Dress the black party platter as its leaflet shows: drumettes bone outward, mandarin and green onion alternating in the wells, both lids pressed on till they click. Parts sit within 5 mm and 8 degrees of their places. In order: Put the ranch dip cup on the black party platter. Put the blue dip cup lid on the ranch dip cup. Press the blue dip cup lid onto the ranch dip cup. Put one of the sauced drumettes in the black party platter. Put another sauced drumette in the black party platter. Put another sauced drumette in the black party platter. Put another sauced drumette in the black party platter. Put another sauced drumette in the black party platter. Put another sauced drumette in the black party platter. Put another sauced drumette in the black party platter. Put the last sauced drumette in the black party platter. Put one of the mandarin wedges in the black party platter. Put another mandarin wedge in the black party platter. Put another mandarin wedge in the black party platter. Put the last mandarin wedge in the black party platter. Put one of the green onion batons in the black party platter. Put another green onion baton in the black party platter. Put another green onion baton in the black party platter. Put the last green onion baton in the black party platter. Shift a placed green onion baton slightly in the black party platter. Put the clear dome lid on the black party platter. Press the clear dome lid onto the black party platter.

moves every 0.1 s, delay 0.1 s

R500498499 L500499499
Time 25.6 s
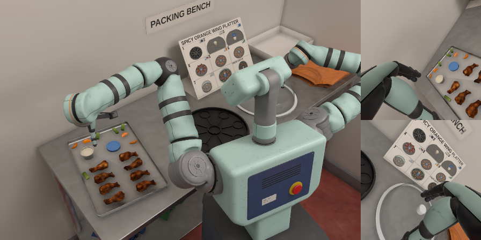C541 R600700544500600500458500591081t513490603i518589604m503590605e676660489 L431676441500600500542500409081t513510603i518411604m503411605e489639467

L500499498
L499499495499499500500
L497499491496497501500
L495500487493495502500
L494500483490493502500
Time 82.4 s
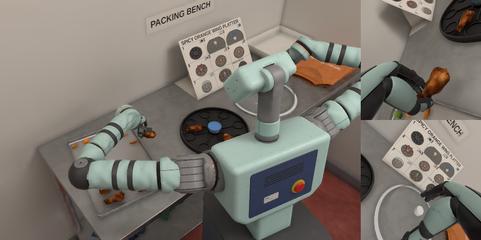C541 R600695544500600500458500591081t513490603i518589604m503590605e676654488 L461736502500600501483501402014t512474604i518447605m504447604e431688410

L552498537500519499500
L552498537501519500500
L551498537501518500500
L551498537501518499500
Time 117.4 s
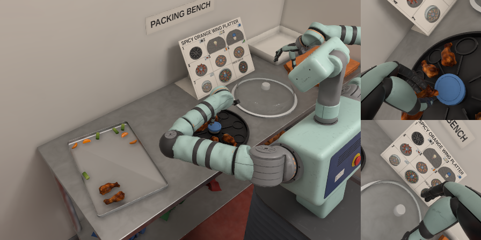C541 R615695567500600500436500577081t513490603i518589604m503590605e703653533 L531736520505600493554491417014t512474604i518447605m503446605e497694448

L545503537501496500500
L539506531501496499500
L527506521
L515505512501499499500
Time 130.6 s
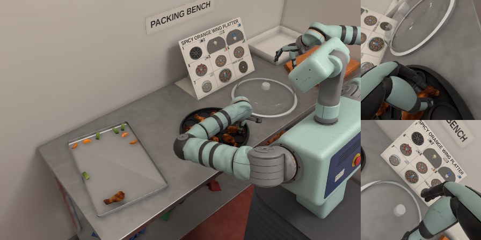C541 R615695567500600500436500577081t513490603i518589604m503590605e703654533 L566750523499600491483491402016t513474605i518446605m503446606e506708455

Lt500502500i500497500m500497500
hold
Li500499500
Li500501500m500498500
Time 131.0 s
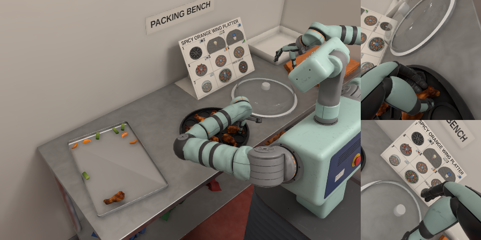C541 R615695567500600500436500577081t513490603i518589604m503590605e703654533 L566750523499600491483491402020t513476605i518443605m503443605e506708455

L500499499
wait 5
L500500499
hold
Lm500498501
hold
L500498498
L500494498
L499488498t500502500i500499500m500496501
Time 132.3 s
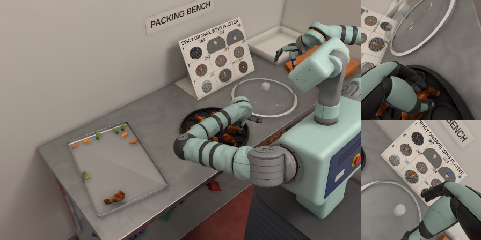C541 R615695567500600500436500577081t513490603i518589604m503590605e703654533 L566750523499600491483491402021t513477605i518444605m503442605e506708455

L493479494t500505500i500496500m500497500
L485471488500498500500m500498500
L474472480501497499500
L463479472501496499500
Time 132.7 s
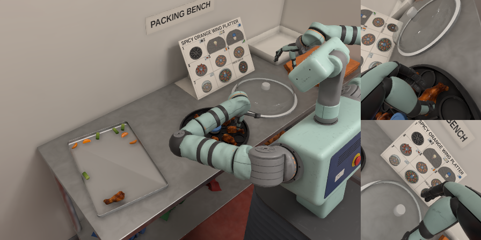C541 R615695567500600500436500577081t513490603i518589604m503590605e703654533 L561740519499600492485492401028t513481605i518441605m503439606e502702453

L454488466501495500500m500501500
L449495462501494500500e476495441
L447498461500494500500i500499501e481496436
L447499461500494500500
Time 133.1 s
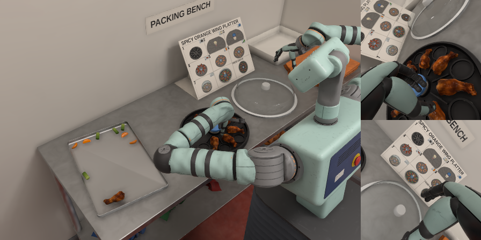C541 R615695567500600500436500576081t513490603i518589604m503590605e703654533 L543736507500600494492494401029t513482605i518440605m503439606e490698432

L447500461501493501500
L447500460501493501500
L447499460500494500500
L448499461500494500500
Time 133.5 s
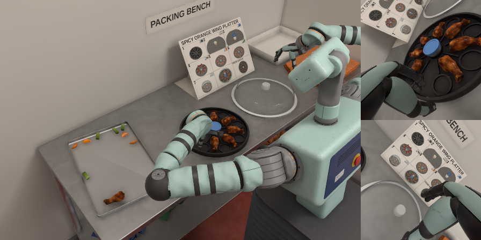C541 R615695567500600500436500577081t513490603i518589604m503590605e703654533 L517736488501600496503496400030t513482605i518439606m503440606e487692402

L447499462501494501500
L447499462501494501500
L448499462501494501500
L448499462501494501500
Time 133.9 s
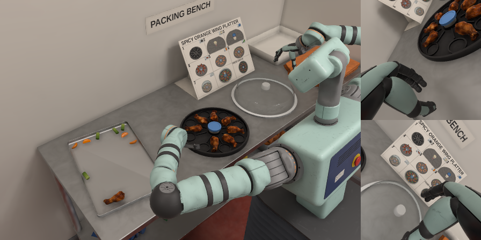C541 R615695567500600500436500577081t513490603i518589604m503590605e703654533 L496736473501600497510497401030t513482605i518439606m503440606e493678379

L448499461500494501500
L448499461500494500500
L448498462501494501500
L448498462501494501500
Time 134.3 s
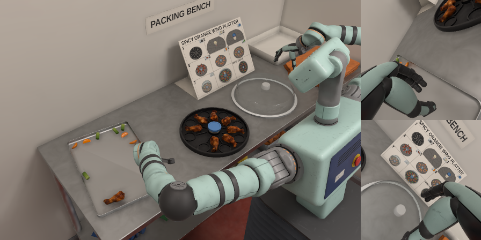C541 R615695567500600500436500577081t513490603i518589604m503590605e703654533 L470737455501600499521499402030t513482605i518439606m503440606e500666370

L448499461501494501500
L450500462501494501500
L456503466500494501500
L463507471500495501500
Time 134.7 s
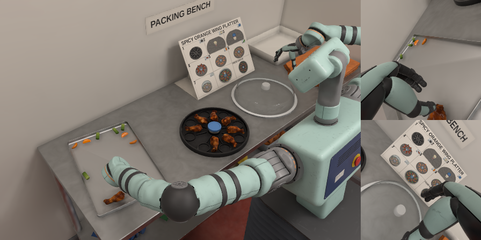C541 R615695567500600500436500577081t513490603i518589604m503590605e703654533 L447737439500600501530501405030t513482605i518439606m503440606e501665369

L475507480500497501500
L486506489
L495503495500499501500
L500500498
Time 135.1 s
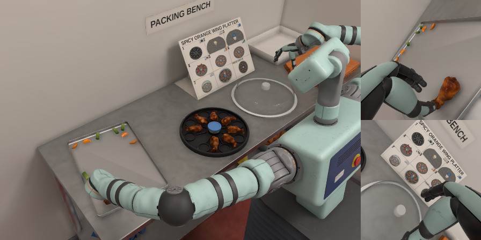C541 R615695567500600500436500577081t513490603i518589604m503590605e703654533 L436740431500600502534502406030t513482605i518439606m503440606e499671370

hold
L502498500
hold
hold
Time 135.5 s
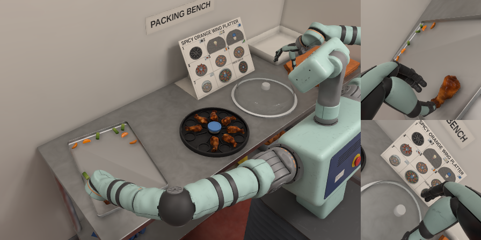C541 R615695567500600500436500577081t513490603i518589604m503590605e703654533 L436740431499600502534502406030t513482605i518439606m503440606e499671370

L502498500
L502498501
hold
hold
hold
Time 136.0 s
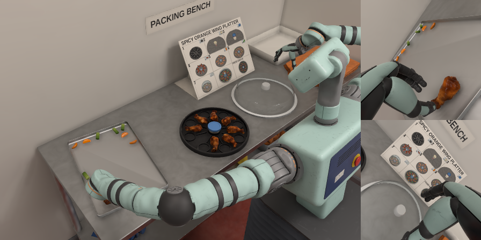C541 R615695567500600500436500577081t513490603i518589604m503590605e703654533 L436740431499600502534502406030t513482605i518439606m503440606e499671370

L501506499
L502514499
L502517500
L501518500
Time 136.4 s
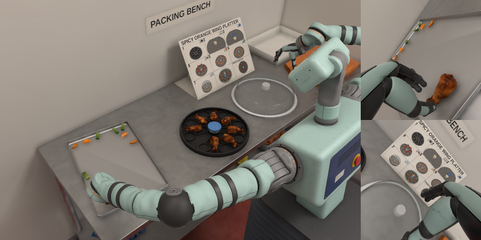C541 R615695567500600500436500577081t513490603i518589604m503590605e703654533 L437744431499600502534502406030t513482605i518439606m503440606e498672370

L501514499
L501509499t500497500i500505500m500504500
L501503500t500491500i500507500m500509500
Lt500489500i500508500m500511500
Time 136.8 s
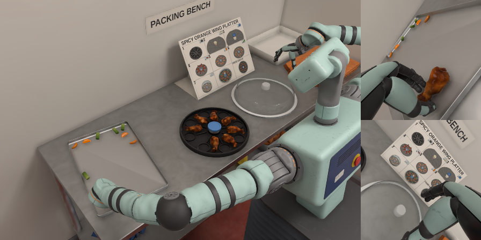C541 R615695567500600500436500577081t513490603i518589604m503590605e703654533 L436750431499600502534502406028t513481605i518440606m503440606e497677370

Lt500495500i500508499m500506499
Lt500499499i500504499m500501499
L501499499t501494498i499506498m500501499
Lt502488496i499507497m500502498
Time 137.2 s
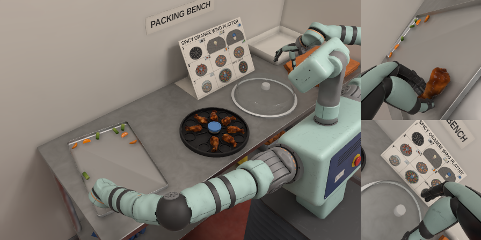C541 R615695567500600500436500577081t513490603i518589604m503590605e703654533 L436751431499600502534502406017t512477605i518447606m503448605e497677370

Lt502486496i499508498m500503499
Li500508497m500504498
hold
Lt501488497i500509497
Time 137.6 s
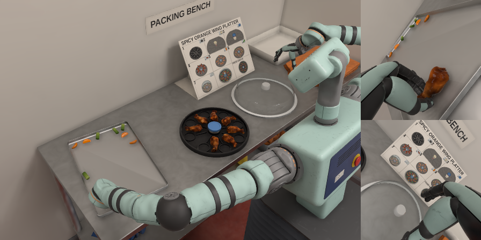C541 R615695567500600500436500577081t513490603i518589604m503590605e703654533 L436751431499600502534502406014t513475604i518447605m503448605e497677370

hold
hold
L501492500
L503485501500499500500
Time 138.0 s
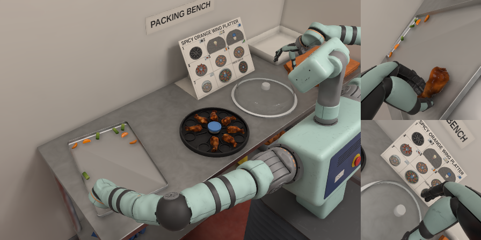C541 R615695567500600500436500577081t513490603i518589604m503590605e703654533 L436750431499600502534502406014t513475604i518447605m503448605e497677370

L510476507
L518468515500498500500
L529471526500497500500
L540478535500496500500
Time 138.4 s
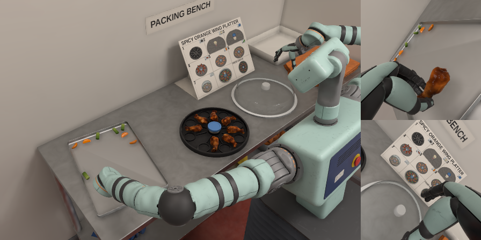C541 R615695567500600500436500577081t513490603i518589604m503590605e703654533 L442740436499600501537502407014t513475604i518447605m503448605e499669369

L547487542500495499500
L550495545500495499500
L551498547500495499500
L551499547501494499500e485523515
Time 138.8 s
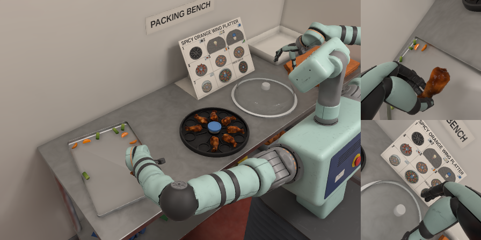C541 R615695567500600500436500577081t513490603i518589604m503590605e703654533 L463736455499600500543501410014t513475604i518447605m503448605e500666370

L550498546501494500500e482528522
L550497546501494500500
L550498546501494500500
L551498546501495500500
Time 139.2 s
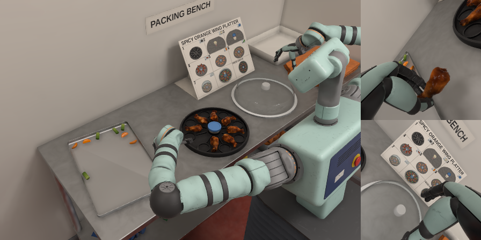C541 R615695567500600500436500577081t513490603i518589604m503590605e703654533 L485736476499600501551501414014t513475604i518447605m503448605e493678379

L551499546501495500500
L550499545500494500500
L546502541500495500500m501503499
L539505535500496500500
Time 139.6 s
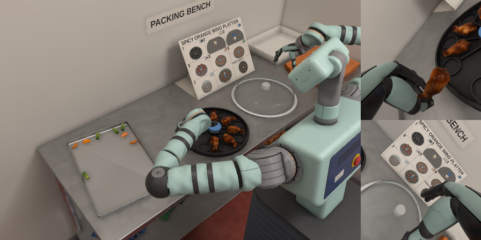C541 R615695567500600500436500577081t513490603i518589604m503590605e703654533 L504736494499600501557502418014t513475604i518447605m503448605e487694406

L528506524500497500500
L517505513501498500500
L508503505
hold
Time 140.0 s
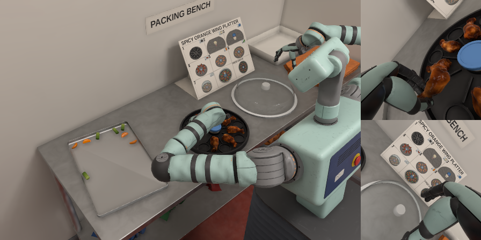C541 R615695567500600500436500577081t513490603i518589604m503590605e703654533 L518739506498600501561502421014t513474604i518447605m504448605e489700425

hold
hold
hold
hold
L499498498
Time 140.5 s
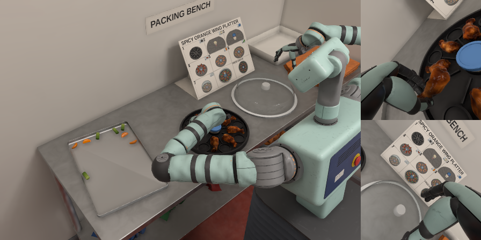C541 R615695567500600500436500577081t513490603i518589604m503590605e703654533 L518740506499600501561502421014t513474604i518447605m504448605e489700425

hold
L499499498
hold
hold
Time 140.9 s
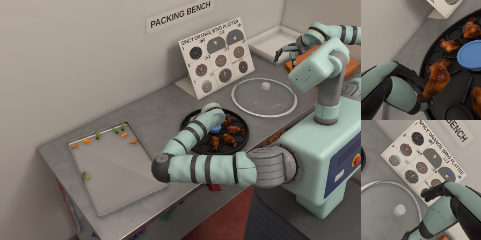C541 R615695567500600500436500577081t513490603i518589604m503590605e703654533 L517740506499600501561502421014t513474604i518447605m504448605e489700425

L501498499
L500502499500501500500
L499510499500502500500
L499516499500503500500
L499518499
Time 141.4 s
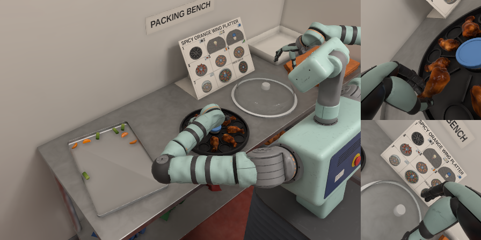C541 R615695567500600500436500577081t513490603i518589604m503590605e703654533 L517742506499600501560502420014t513474604i518447605m504448605e489702424

L500516499500501500500
L500512499500501500500
L500507499t500494498i500504499m500501500
Lt500499500i500501500m500501500
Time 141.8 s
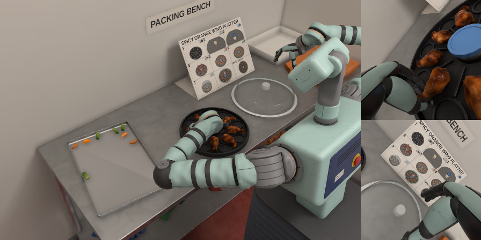C541 R615695567500600500436500577081t513490603i518589604m503590605e703654533 L517750506499600501558501419014t513474604i518447605m504448605e490706423

L501499499t500501500i500499500m500499500
Lt500501500i500498500m500498500
Lt500502500i500498500m500497500
Lt500503500i500498500m500497500
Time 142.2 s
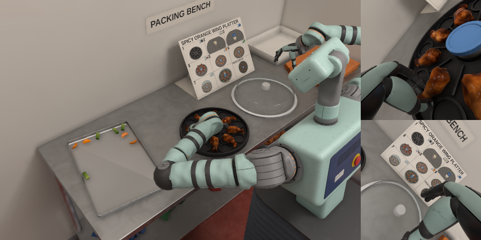C541 R615695567500600500436500577081t513490603i518589604m503590605e703654533 L517750506499600501558502419017t512476604i518445606m504446605e491707423

Lt500504500i500498500
Lt501505500
hold
Lt501505501
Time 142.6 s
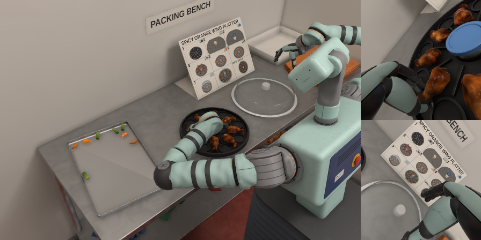C541 R615695567500600500436500577081t513490603i518589604m503590605e703654533 L517750506499600501558502419021t512477604i518443606m504444605e491707423

hold
Lt500505501
hold
hold
L500494499
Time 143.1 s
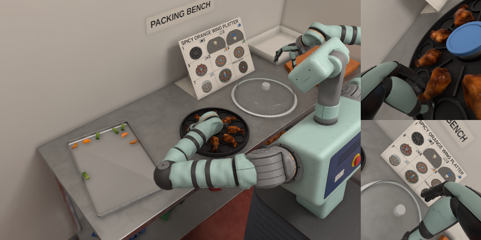C541 R615695567500600500436500577081t513490603i518589604m503590605e703654533 L517750506499600501558502419022t513478604i518443606m504443605e491707423

L498487499
L490477501500499500500t500501500
L478470502t500497500
L462474505500498500500
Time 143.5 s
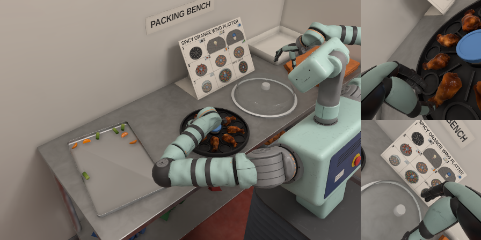C541 R615695567500600500436500577081t513490603i518589604m503590605e703654533 L515745506499600501558501419026t513482605i518443606m504443605e490703423

L448482507500496500500
L439491509500496500500
L435496510500496500500
L433499509500495500500
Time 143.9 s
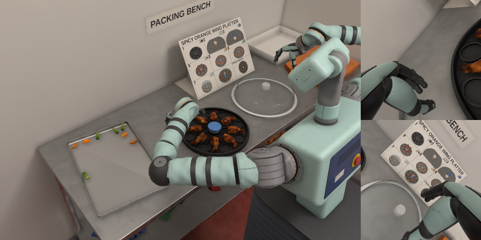C541 R615695567500600500436500577081t513490603i518589604m503590605e703654533 L494737510499600500562500421023t513479605i518442606m504443605e488697419

L432499509501495501500
L432499510501495501500
L434501510500495501500
L440506508500496501500
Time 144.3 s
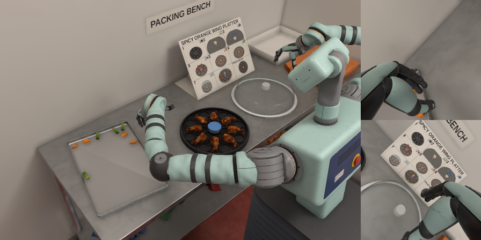C541 R615695567500600500436500577081t513490603i518589604m503590605e703654533 L460737515501600500568499427023t513479605i518442606m504443605e488697423

L449510507501497501500
L464509505501497502500
L479507502
L491503500
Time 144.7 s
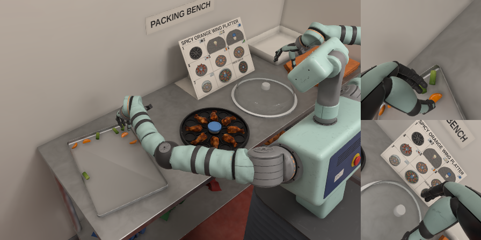C541 R615695567500600500436500577081t513490603i518589604m503590605e703653533 L440741519501600500571499430023t513479605i518442606m504443605e492697436

hold
hold
hold
hold
hold
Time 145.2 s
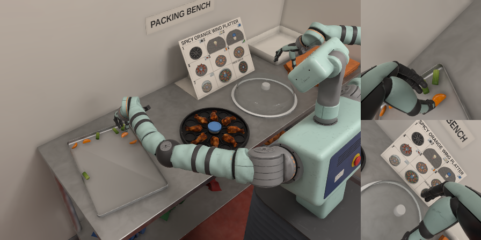C541 R615695567500600500436500577081t513490603i518589604m503590605e703653533 L439742519500600500571500430023t513479605i518442606m504443605e492697438

L502499500
hold
hold
hold
L501505499
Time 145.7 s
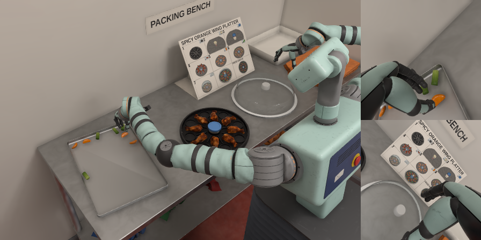C541 R615695567500600500436500577081t513490603i518589604m503590605e703653533 L439742519499600500571500430023t513479605i518442606m504443605e493697438

L501511499
L500514498
L500515498
L501512499
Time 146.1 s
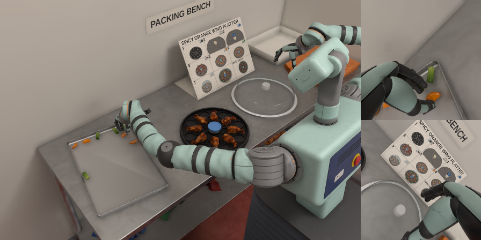C541 R615695567500600500436500577081t513490603i518589604m503590605e703653533 L439748519500600500571500430023t513479605i518442606m504443605e493700439

L501507499
L502503497
L504500495
L506498493
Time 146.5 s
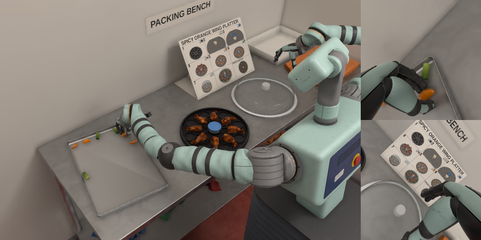C541 R615695567500600500436500577081t513490603i518589604m503590605e703653533 L439751519499600500571500430023t513479605i518442606m504443605e494702439

L508498492e496498490
L508498492
L508499492
L506499493
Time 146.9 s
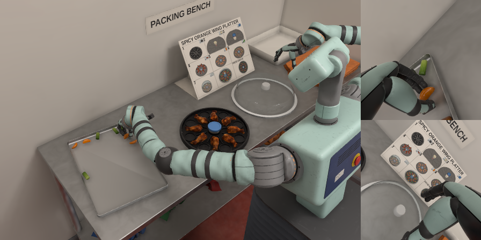C541 R615695567500600500436500577081t513490603i518589604m503590605e703653533 L442751516499600500571501430023t513479605i518442606m504443605e492701434

L504497496
L502494498
L501490499
L501485499
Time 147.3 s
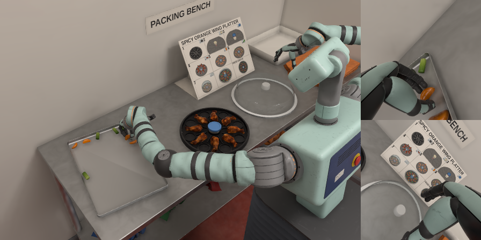C541 R615695567500600500436500577081t513490603i518589604m503590605e703653533 L443750515499600500571500430023t513479605i518442606m504443605e491701431

L501482498
L501486498
hold
hold
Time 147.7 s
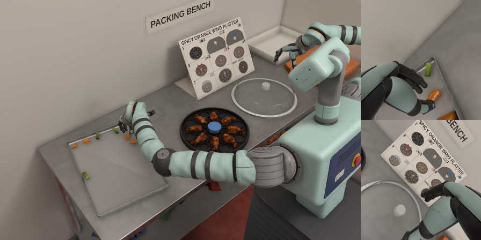C541 R615695567500600500436500577081t513490603i518589604m503590605e703653533 L443745514499600500571500430023t513479605i518442606m504443605e490699430

hold
L501493499
L501486499
L501476499
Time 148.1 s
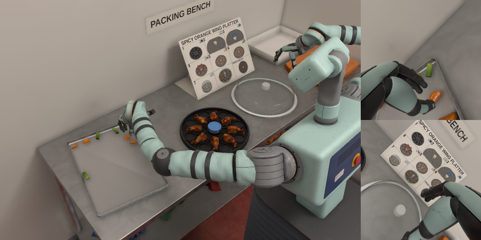C541 R615695567500600500436500577081t513490603i518589604m503590605e703653533 L443743514499600500571500430023t513479605i518442606m504443605e490698430

L501467499
L501463499
L501464499
L501473499
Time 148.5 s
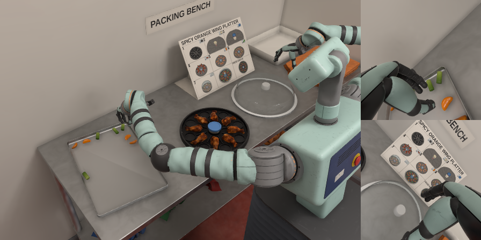C541 R615695567500600500436500577081t513490603i518589604m503590605e703653533 L444731514499600500571500430023t513479605i518442606m504443605e489693429

L500482499
L500491499
hold
hold
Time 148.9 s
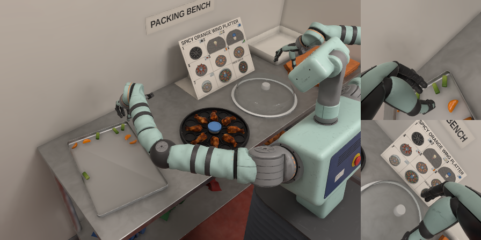C541 R615695567500600500436500577081t513490603i518589604m503590605e703653533 L443723515500600500571500430023t513479605i518442606m504443605e489689430

B500503497
B499511489
B498522477
B497534465
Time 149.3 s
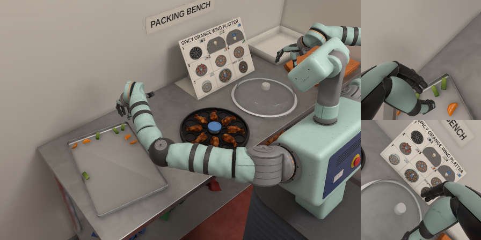C541 R616695567500600499437500577081t513490603i518589604m503590605e703653530 L444723516499600500570500429023t513479605i518442606m504443605e487689430

B497545454
B497553446
B496558440
B496562437
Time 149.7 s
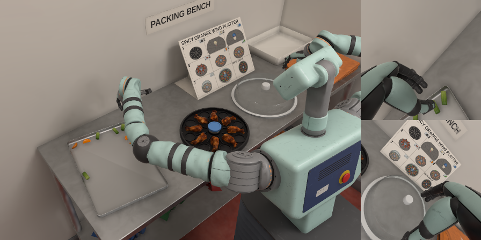C541 R620695550500600500450500586081t513490603i518589604m503590605e702654506 L442723527500600500558500419023t513479605i518442606m504443605e474689435

B497563436
B497562436
B497558440
B497552447
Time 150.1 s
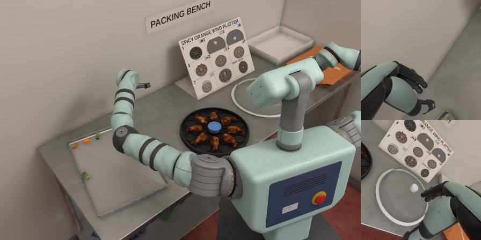C541 R622695529500600500468500595081t513490603i518589604m503590605e694654470 L443723542500600500541500409023t513479605i518442606m504443605e457689446

B497543456
B498534466
B498523477
B499510489
